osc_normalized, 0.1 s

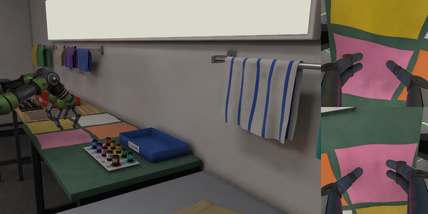R 415 -94 89, 0 0 -100, -100 4 0, 45, tips 0 -32 145, 12 31 147, -12 31 146. L 420 94 88, 0 0 -100, 100 7 0, 46, tips 0 32 146, 12 -31 147, -12 -31 147. Base. Camera 41 -1515 487, 53 82 -21, 84 -54 0

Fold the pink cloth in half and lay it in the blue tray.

[0.000, 0.002, -0.040, 0.000, 0.000, 0.000, 0.27, 0.000, 0.000, 0.000, 0.000, 0.000, 0.000, 0.000, 0.000, 0.000, 0.005, -0.003, -0.044, 0.000, 0.001, -0.014, 0.27, 0.000, 0.000, 0.000, 0.000, 0.000, 0.000, 0.000, 0.000, 0.000, 0.000, 0.000, 0.000]
